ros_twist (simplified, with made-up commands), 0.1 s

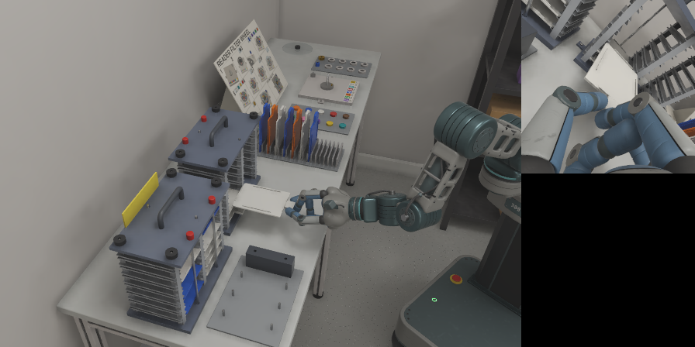R 639 -400 93, 45 -84 -30, -88 -47 2, 22, tips 0 -14 157, -8 0 142, 0 27 157, 23 0 99. Base. Camera 1333 257 951, -52 -59 -62, -75 66 1

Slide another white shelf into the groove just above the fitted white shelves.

twist: {linear: {x: 0.026, y: -0.033, z: -0.005}, angular: {x: 0.09, y: 0.04, z: 0.00}}
gripper: {position: 0.007}
thumb: {thumb_x: 0.000, thumb_y: 0.000, thumb_z: 0.000}
index: {index_x: 0.000, index_y: 0.000, index_z: 0.000}
middle: {middle_x: 0.000, middle_y: 0.000, middle_z: 0.000}
ring: {ring_x: 0.000, ring_y: 0.000, ring_z: 0.000}
cmd_vel: {linear: {x: 0.000, y: 0.000}, angular: {z: 0.00}}
